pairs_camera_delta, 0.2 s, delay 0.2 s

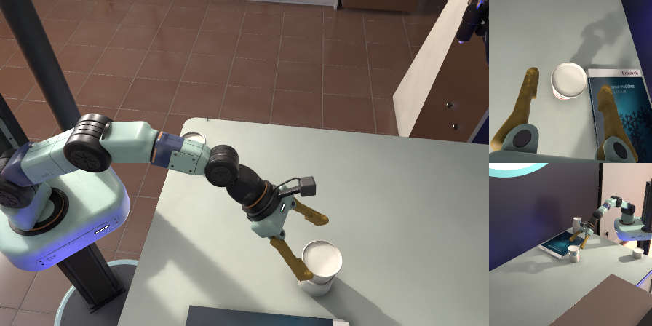R 119 147 701, 69 64 35, -35 71 -60, 100. Camera 756, 0 -64 -77

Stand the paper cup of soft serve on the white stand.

position x=-32 y=-32 z=-20 rotation rx=+0.1 ry=-0.2 rz=+0.3
